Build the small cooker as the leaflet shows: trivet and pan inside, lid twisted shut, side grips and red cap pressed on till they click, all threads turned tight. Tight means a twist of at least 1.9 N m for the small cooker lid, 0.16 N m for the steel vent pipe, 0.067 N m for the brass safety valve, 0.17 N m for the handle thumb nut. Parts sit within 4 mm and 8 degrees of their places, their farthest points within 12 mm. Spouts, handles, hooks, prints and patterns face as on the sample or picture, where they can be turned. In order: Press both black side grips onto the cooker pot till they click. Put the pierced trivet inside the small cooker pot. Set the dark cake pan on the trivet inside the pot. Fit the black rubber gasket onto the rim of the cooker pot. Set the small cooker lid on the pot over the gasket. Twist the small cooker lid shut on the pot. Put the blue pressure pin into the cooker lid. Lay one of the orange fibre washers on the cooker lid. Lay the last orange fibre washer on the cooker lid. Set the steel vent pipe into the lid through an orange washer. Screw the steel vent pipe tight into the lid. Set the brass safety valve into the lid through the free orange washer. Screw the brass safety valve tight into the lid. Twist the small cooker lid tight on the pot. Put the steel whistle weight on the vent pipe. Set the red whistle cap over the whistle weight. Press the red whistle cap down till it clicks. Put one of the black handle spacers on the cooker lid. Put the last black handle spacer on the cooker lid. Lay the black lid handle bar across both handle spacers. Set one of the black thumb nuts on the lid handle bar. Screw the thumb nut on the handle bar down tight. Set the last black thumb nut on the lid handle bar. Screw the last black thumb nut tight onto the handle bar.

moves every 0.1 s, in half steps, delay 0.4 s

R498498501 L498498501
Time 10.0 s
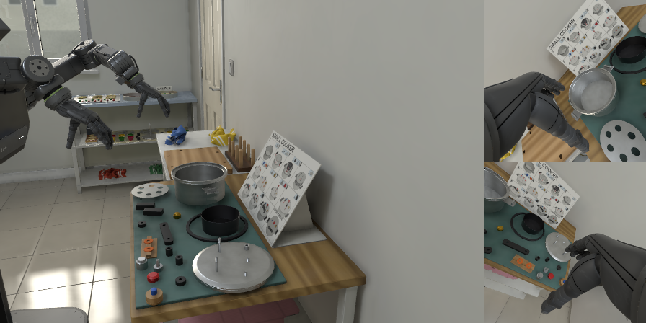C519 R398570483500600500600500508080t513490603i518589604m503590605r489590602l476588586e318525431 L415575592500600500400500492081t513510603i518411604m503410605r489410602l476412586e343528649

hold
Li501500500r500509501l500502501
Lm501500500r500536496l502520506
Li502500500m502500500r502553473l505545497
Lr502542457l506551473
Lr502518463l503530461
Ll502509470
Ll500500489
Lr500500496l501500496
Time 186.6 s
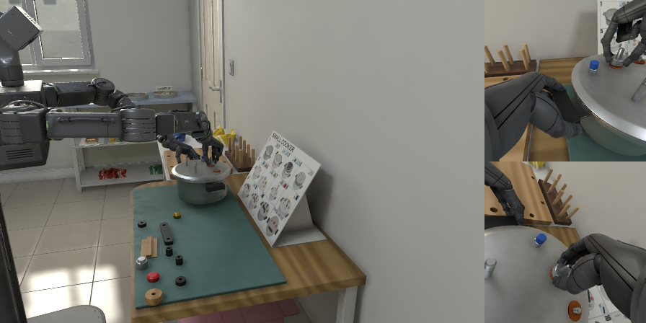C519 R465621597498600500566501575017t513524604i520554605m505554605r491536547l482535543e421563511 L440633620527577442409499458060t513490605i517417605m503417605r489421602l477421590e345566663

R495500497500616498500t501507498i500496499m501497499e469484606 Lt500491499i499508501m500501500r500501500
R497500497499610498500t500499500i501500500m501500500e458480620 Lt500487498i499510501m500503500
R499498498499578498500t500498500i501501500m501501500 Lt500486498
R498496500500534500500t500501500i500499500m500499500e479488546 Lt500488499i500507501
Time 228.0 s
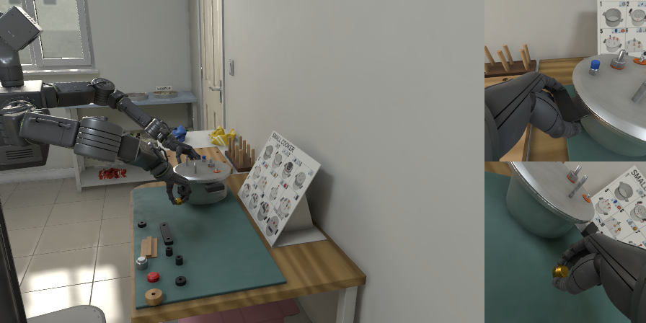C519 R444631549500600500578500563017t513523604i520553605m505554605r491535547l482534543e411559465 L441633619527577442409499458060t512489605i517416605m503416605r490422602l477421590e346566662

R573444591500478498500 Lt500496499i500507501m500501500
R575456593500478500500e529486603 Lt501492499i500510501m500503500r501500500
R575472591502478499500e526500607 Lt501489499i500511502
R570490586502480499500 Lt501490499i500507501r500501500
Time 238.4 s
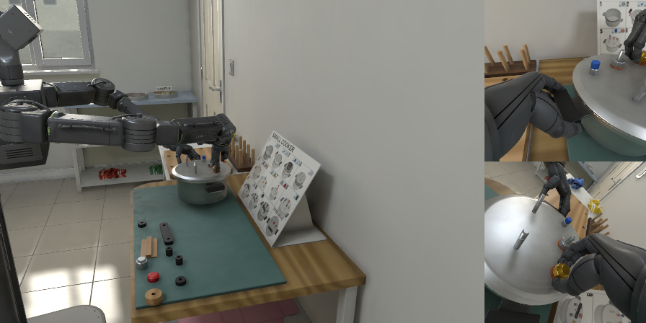C519 R471622582499600500485500599020t513521604i520555605m506554606r492534555l482533550e421570511 L441633619527577442409499458060t513489604i518417605m503416605r489422602l477421590e345566662

R500494498502618500500t503515496i499491498m500492497r500500497 Lt500493499i500508501m500502500
R502492499502620499500t503516495i499490497m500492497l501500498 Lt501488499i499511501m500503500r501501500
R502492499502620499500t503517494m500492497r500500498 Lm500503500
R498494500502624499500i498490497r500500498l500500498e495442550 Lt501491499i500507501
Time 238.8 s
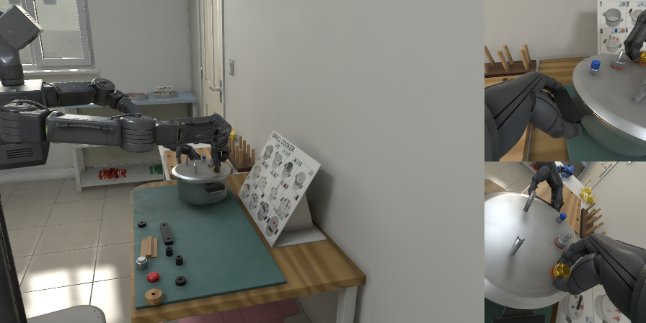C519 R471622582500600498523502597018t512523604i520554605m505554605r492534554l482533548e422565502 L441633619527577442409499458061t512490604i518416605m503415605r489422602l477421590e345567662

R494494499503632497500r500500498l500500498 Lt500493499i500505501m500501500
R492494500503638497500 Lt500495500i500504501r500499500
R490496500501642496500t502515495i498491497m500494497r500500498l500500499e488500606 Lt500496500m501500500
R492496500501644496500t501507499i499496499m500497499r500500499e481514619 Lt500497500i500503501
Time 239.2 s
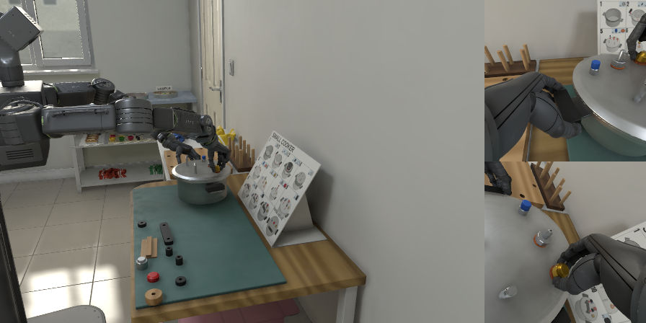C519 R471622581498600498580502560017t513523604i521554605m505552605r492533551l483533546e421554503 L441633619527577442409499458060t513489604i517417605m503416605r490423602l477421590e345567662

R496498499499642498500t500499500i501500500m500499500r500500501l500500501e471526635
R498496500498610500500t500499500i500501500m500501500e469526614 Lt501496500i500506501m499500500
Rt500501500i500499500m500499500 Lt501492499i499509501m499502500r500501500
R494492501500492500500t501501500i500501500m500501500e496484509 Lt501491499i499510501
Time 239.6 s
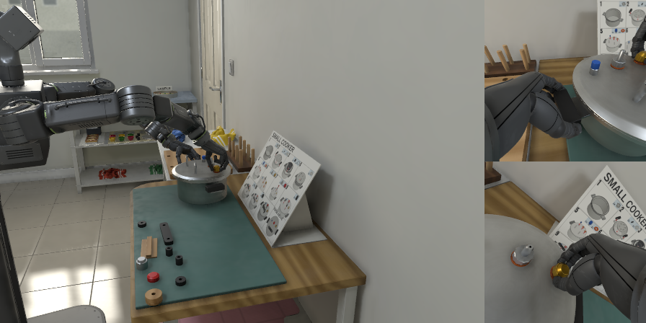C519 R471622581499600501599501484017t513523604i520554606m505553605r492533549l482533545e420551518 L441633619527577442409499458061t512490604i518416605m504416605r489422602l477421590e345567662

R492490500500430500500t501500500i500503500m500502500e511462445 Lt500491499i499507501
R493488496500386500500t501493499i500510499m500509499r500500501l500500501e523466401 Lt500493499i500505501
R497490497500366502500t500490500i500511500m500513499r500500502l500500502e524486380 Lt500495500i500504501m501500500r500499500
R500492498500360502500t500493500i500507500l500500503e520506386 Lt500496500i500504501
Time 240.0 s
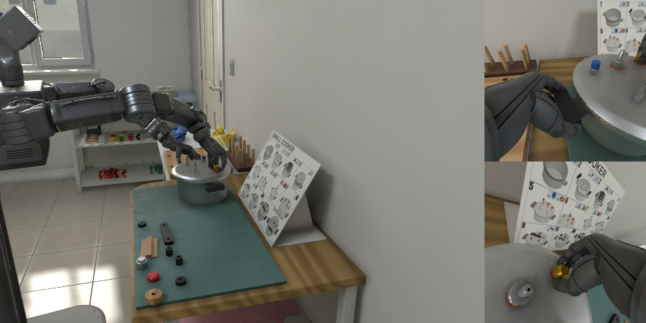C519 R471622582500600500582500442021t512520604i520555606m505554605r492533551l482533546e416553531 L441633620527577441409499458060t513489604i518417605m503416605r489422602l477421590e346567662

R506492499502358500500m500504500r500500502e515518401 Lt500497500i500504501
R504494499502364500500 Lt500498500i500503501m500499500
R500496498504370499500m500498501r499500502l500500501 Lt500497500i500505501m499500500
R496500499504376499500t500503500i499498500m500496501r499501502l500500501 Lt500494499i499508501m500502500r500501500
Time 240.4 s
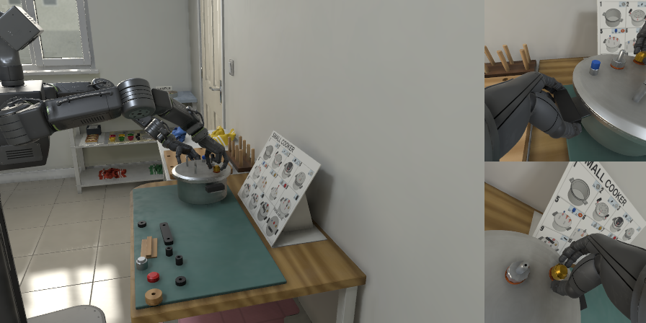C519 R471621582500600499600500501038t513514604i521565605m505565605r492533552l482533547e420548513 L441633619527577442409500458061t513489604i518416605m504416605r489422602l477421590e345567662

R492506500504378499500t500507500i499497500m500499500 Lt500491499i499509501
R492508498504378499500t500503500i500497500m500497500 Lm500503500
R497508497504380501500t500504500i500495500m500495500 Lt501493499i500506501m500502500
R501506496504392501500t500504500i500495500 Lt501495500i500505501m500501500
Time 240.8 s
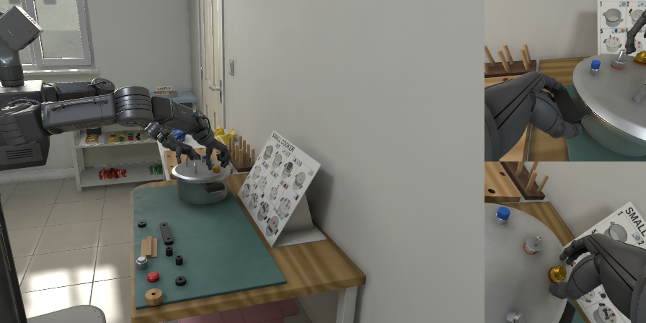C519 R471620582499600498564502577040t513513604i520565605m505565605r492533554l482533549e421554501 L441633619527577442409500458061t513490604i518417605m503416605r489422602l477421590e345567662

R499504498504426501500i500495500m500495500 Lt501496500i500504501r500499500
Rt500504500i500495500m500495500 Lt500497500i500503501m500500501
Rt500504500i500495500m500495500 Lt500497500m500499500
Ri500494500m500495500 Li500504501
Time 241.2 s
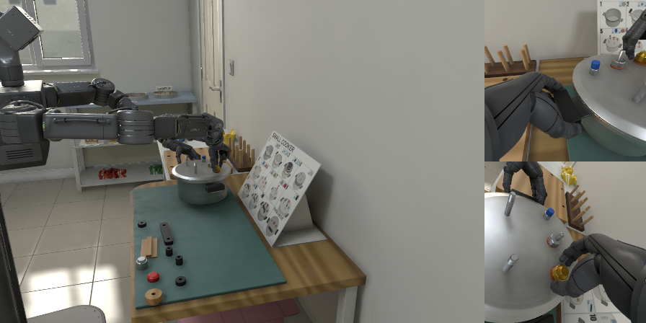C519 R471621581500600498509502600030t513517604i520561605m505561605r491534555l482533550e422568506 L441633619527577442409500458060t512489604i517417605m503416605r489423602l477421590e345567662

Rt500499500i500498500m500494500 Lt500494500i500507501m500501500r500501500
Rt500505499i499497499m500497499 Lt501490499i500510501m500503500
R496498499500528500500t501513497i499494498m500495497r500500498l500500498 Li500509501
R492498500500566500500t502520494i499491497m499492496l501500498 Lt500492499i500506501
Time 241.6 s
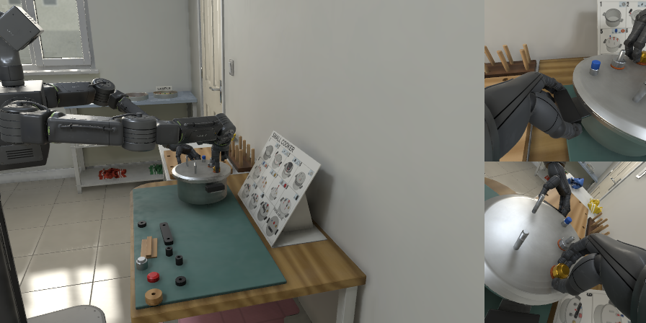C519 R471622582500600500485500599020t513522605i520555606m505555606r491534555l482533550e421570511 L441633619527577442409500458061t513490604i518416605m504415605r489422602l477421590e345567662

R494496499500600500500t502520494i499491497r500500498 Lt500494499i500505501m500501500
R499494498502618499500t502520494i498490497m499491497r500500498l501500498 Lt500496500i500504501m500500501r500499500
R502494499502624499500m500490496r500500498e500422484 Lt500497500
R504494499504626499500t501519494r500500498l500500498 Li500503501m500499500
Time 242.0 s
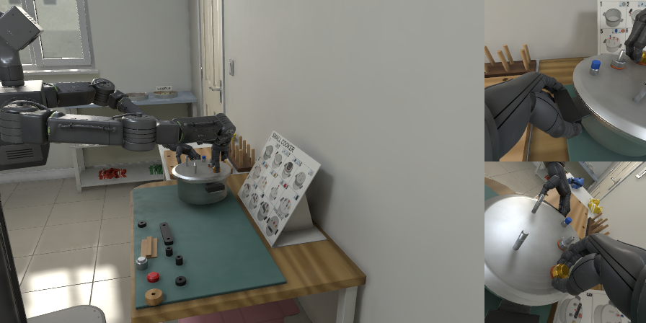C519 R471622582500600499499501600018t513523604i520553605m505554605r491534554l482533548e421569507 L441633619527577442409499458060t513489604i518417605m504416605r489423602l477421590e345567662

R502494499504628499500i499489497r500500498l500500498
R499496498502634499500e494454562 Lt500494500i499508502m500502500r501501500
R494496499500638498500r500500498l500501498 Lt501490499i499511501m500503500
R492496498501642496500 Lt501488499m500504500
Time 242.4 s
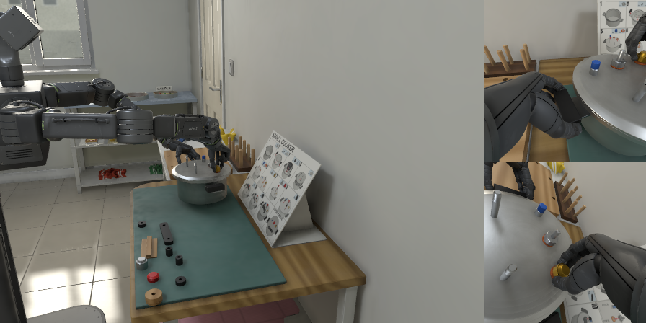C519 R471622582499600498563502578017t514523604i520553605m505554605r492534551l482533546e422558501 L441633619527577442409499458061t513490604i518416605m503415606r489422602l477421590e345567662

R492498498501642496500t500511497i498494498m500495498l500500499e483506615 Lt501487498i500510501r500501500
R497500497499642498500t500501500i500499500m500499500r500500501l500499501e471514635 Lt501489499i500507501m500501500
R499498498499622498500t500499500i500501500m500501500 Lt500492499i500505501r499500500
R496496499498576500500t500499500i500502500m500501500 Lt500495500i500504501m500500501r500499500
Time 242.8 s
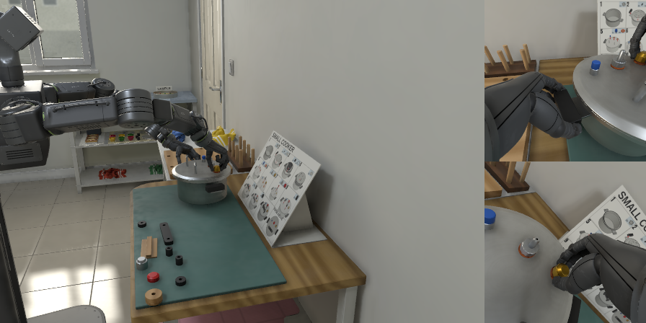C519 R471622582498600500598502521017t513523604i521553606m505554605r492534549l482534544e421552512 L441633620527577442409500458060t513490604i517418605m504416605r490423602l477421590e345567662

R494494499500514500500t501501500i500501500e492498519 Lt500496500
R492492498500446500500t501500500i500501500 Lt500497500i499504501m500499500
R493488496500396500500t500495500i500507500m500505500r500500501l500500501 Li499505501m500501500
R497488497502370500500t499490500i500511500m500512499r500500502l500500502e521466392 Lt500492499i499508501
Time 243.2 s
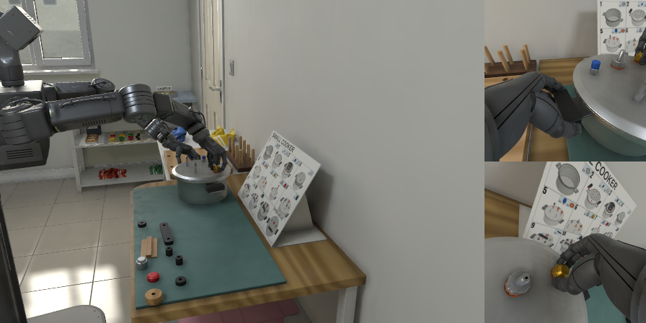C519 R471622581500600500585500447021t513521605i521554606m506555606r492534550l482533545e417554530 L441633619527577441409499458060t513489604i518417605m504416605r489423602l477421590e346567662

R500490498502360500500t499492499i499509499m500510499l501500503e517482391 Lt501488499i500510502m500503500r500501500
R504494499502358500500t500496500m500505500r500500502l501500503e514504403 Lt501488499i500511502m500504500
R504494499502360500500t500499500r500500502l500500502 Lt501489499i500509501m500503500
R502496499502368499500 Lt500491499i500507501m500502500
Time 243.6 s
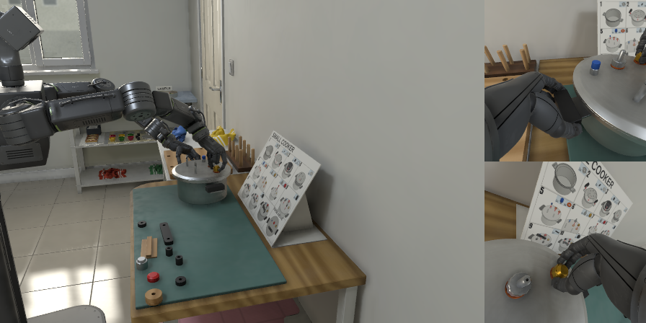C519 R471621582500600499599500484032t513517605i521562606m506561606r492534551l482533546e419549519 L441633619527577442409500458061t513489604i517417605m504416606r489422602l477421590e345567662

R499498498504374499500t500503500i500497500m500497500r500500502l500500501 Lt500493499i500506501m500501500r500499500
R494502501505376497500t500507499i500498500m500497499 Lt500495500i500505501
R492506500504376499500t500502500m500498500 Lt500496500i500504501m500500499
R496508499504378499500t500504500i500496500m500495500 Lt500497500
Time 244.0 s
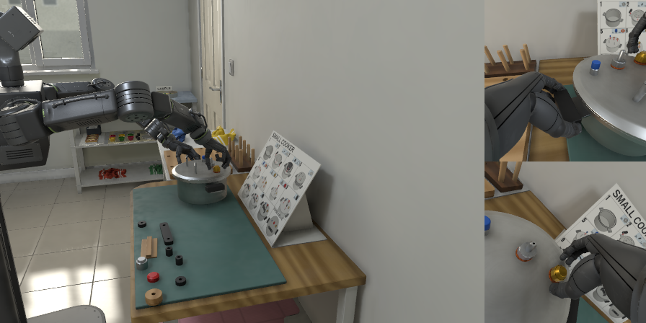C519 R471620582498600498580502560041t513513605i520566605m506567606r492534554l482533549e421551504 L441633619527577442409499458060t513489605i518417605m504416606r489423602l477421590e345567662

R501506496504386501500t500503500 Lt500496500i500505501
R499504496506416501500t500504500i500496500m500495500 Lt500494499i499507501m500501500
R497502497504452501500t500504500i500496500m500495500 Lt500493499i499508501m500502501
Ri500496500m500495500
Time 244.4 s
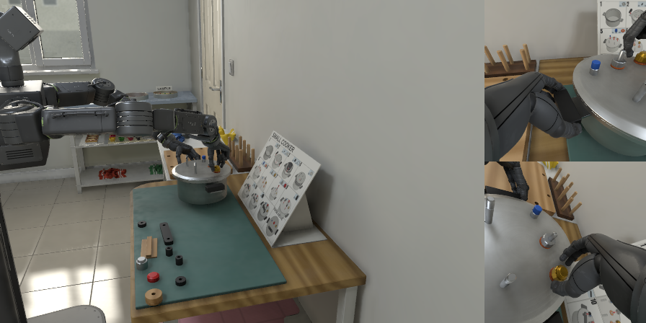C519 R471621582500600498530502595034t513517604i520564605m506564605r492533555l482533550e422564502 L441633619527577442409499458061t513490605i518416605m504416605r489422602l477421590e345567662

Rt500504500i500496500m500495500 Lt500494500i500505501
Rt500504500i500496500m500499500 Lm500501500
Rt500499500i500496500 Lt501495500i500504501
R496498499500518498500t500502499i499500500m500497499 Lt500496500m500499500
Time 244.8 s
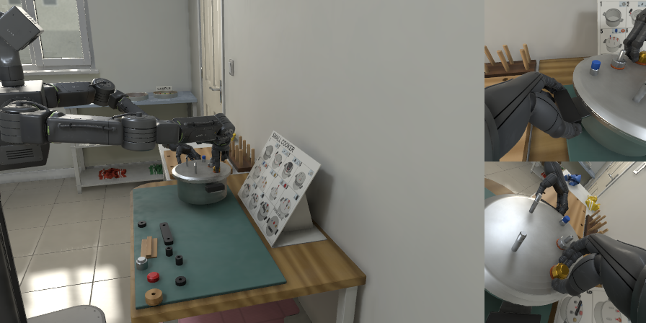C519 R471622582499600500485500599023t513521604i520558605m506557605r492533555l482533550e421570511 L441633619527577442409499458060t512490604i517417605m504416605r489422602l477421590e345567662

R492498500499556498500t500510497i499497499m499493498r500500499l500500499 Lt500495499i500507501m500501500
R492496500500590498500t501515496i499495498m499492497r500500497l501500498 Lt500493499i500508501r500501500
R496494499502612500500t501515496i499494498e501440441 Lt500492499i500508501m500502500e505502497
R502494499504618499500t501516495i499494498m500491496r500500498l501500498 Li500506501
